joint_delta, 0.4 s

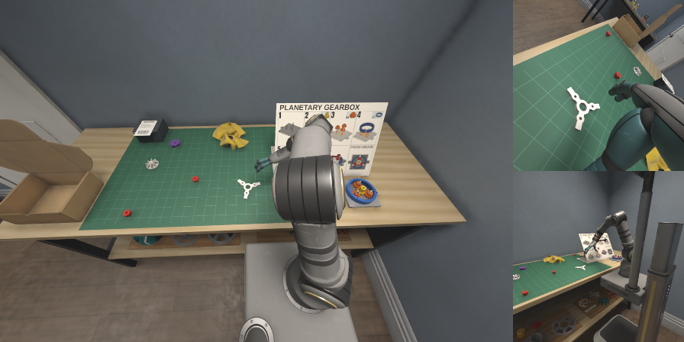R joints -63 22 -78 114 58 83 -125, 397 70 112, 0 0 -100, 2 100 0, 81, tips 13 -31 89, 18 109 90, 4 111 91. Torso joints 451. Base. Camera 15 158 616, 61 -2 -79, -4 -100 0

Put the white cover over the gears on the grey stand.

R503500500500500502498500t500500500i500500500m500500499 B514556500
